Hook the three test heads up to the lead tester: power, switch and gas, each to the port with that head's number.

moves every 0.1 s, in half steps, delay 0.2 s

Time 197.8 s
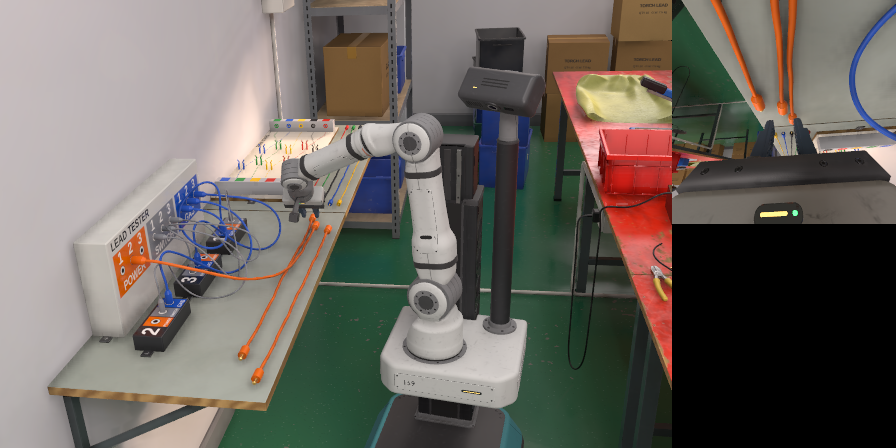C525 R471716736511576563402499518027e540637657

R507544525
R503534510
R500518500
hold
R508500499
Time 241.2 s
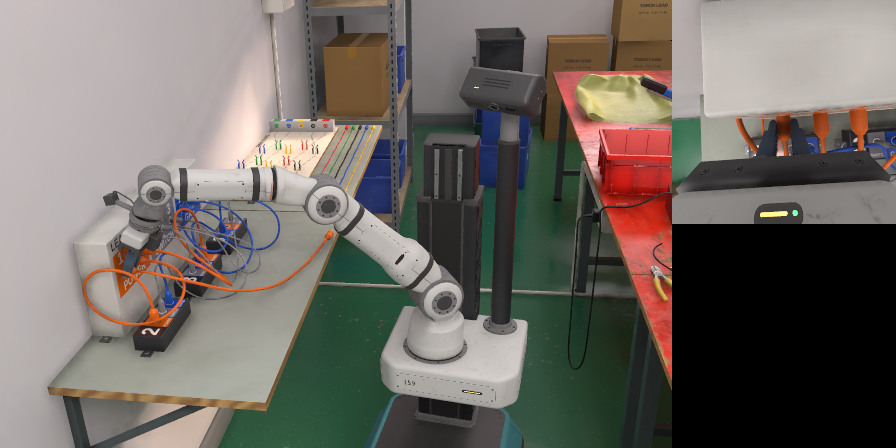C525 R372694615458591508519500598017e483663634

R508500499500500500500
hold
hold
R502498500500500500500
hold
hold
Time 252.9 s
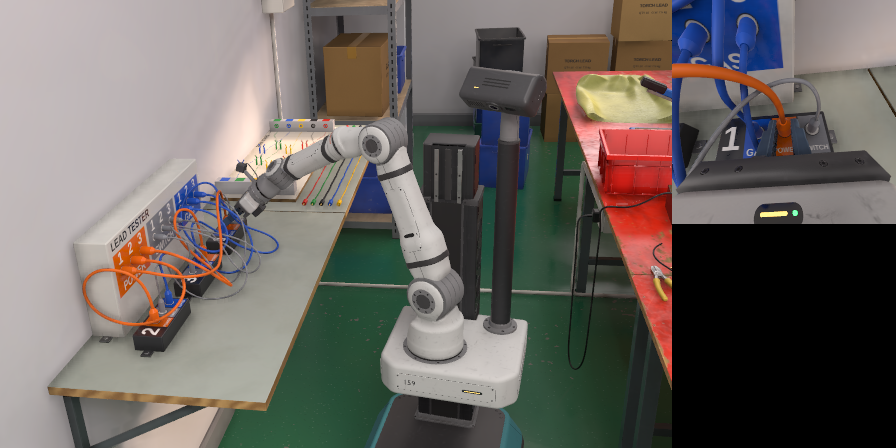C525 R409717733424564514519501598018e520643674

hold
hold
R500498498500500500500
hold
hold
hold
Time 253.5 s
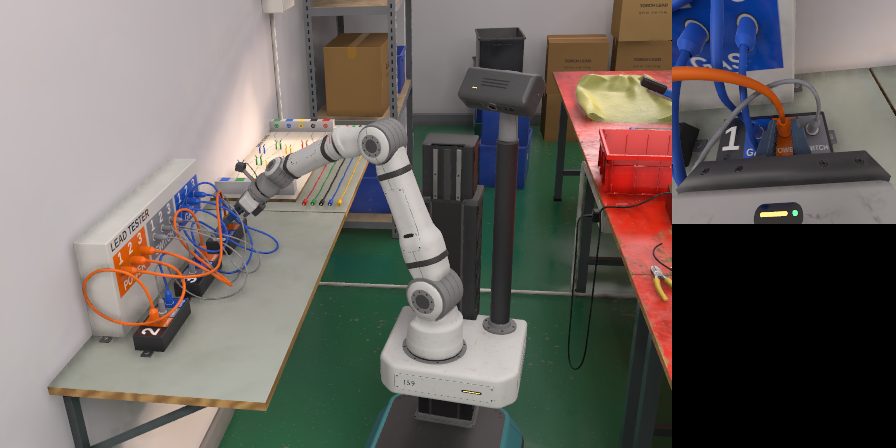C525 R408717733425565513518501598018e521643674

R500500500
hold
hold
hold
R500500500500500500510
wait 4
R512486498
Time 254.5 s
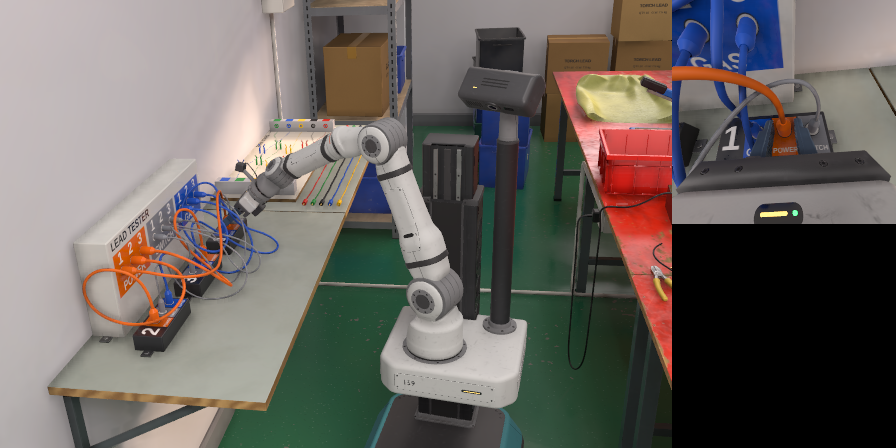C525 R409717733425565513518501598028e521643674

R531466492500500502500
R556442489
R572424485
R583408484
R587394485
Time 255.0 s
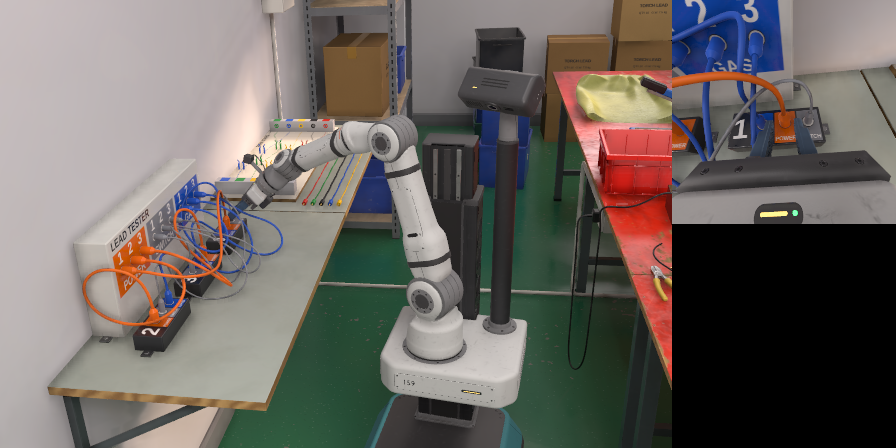C525 R416709732424564513518501598028e527641670

R582388486
R578382486
R572384487
R566392488
R554412491
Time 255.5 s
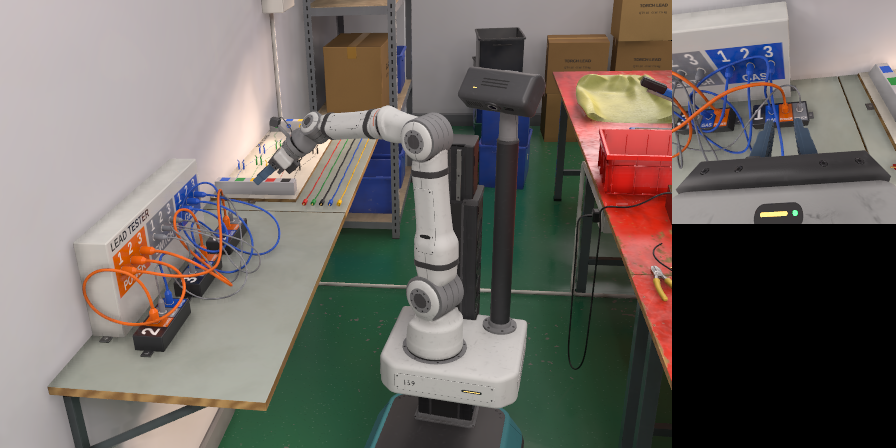C525 R437681728424564513518501598028e545637656

R539434493
R523460497
hold
hold
hold
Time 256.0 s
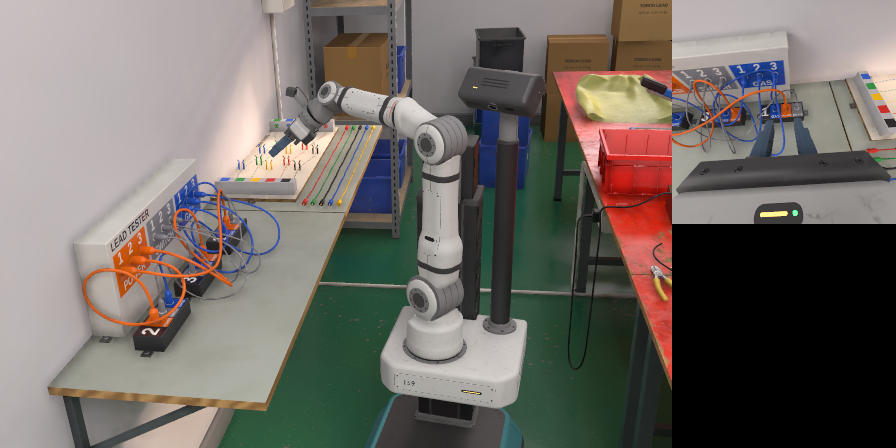C525 R448664726425564513518501598028e552636648

R500500500
hold
hold
hold
hold
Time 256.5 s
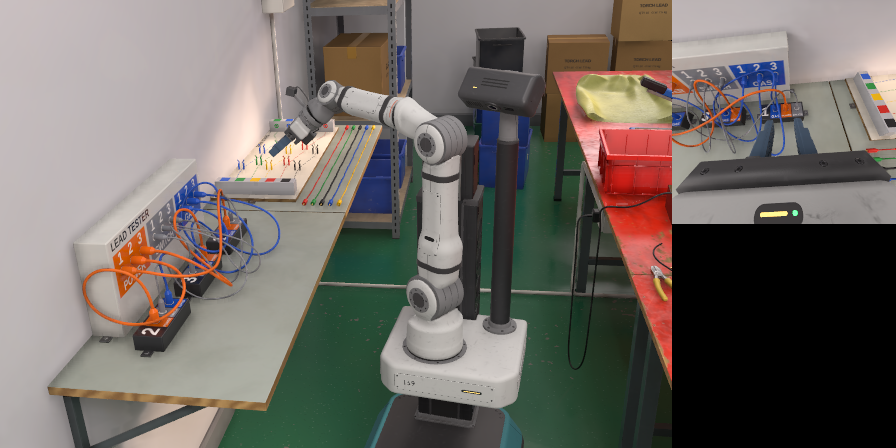C525 R448664726425564513518501598028e552636648

hold
hold
hold
hold
hold
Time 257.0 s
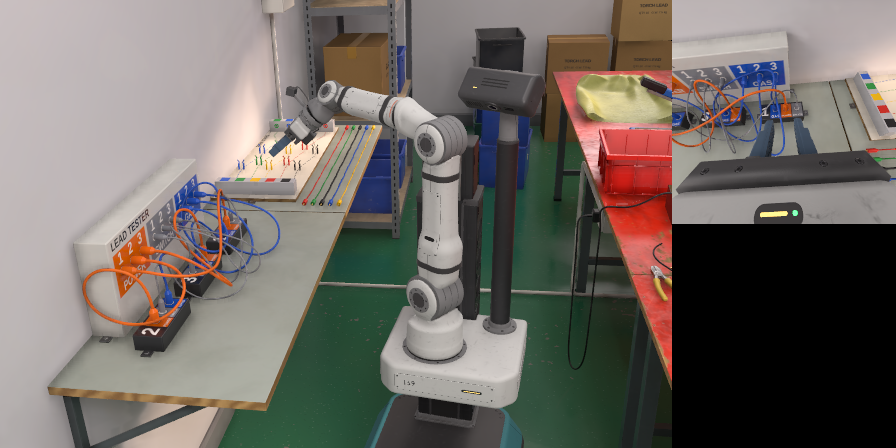C525 R448664726425564513518501598028e552636648

done
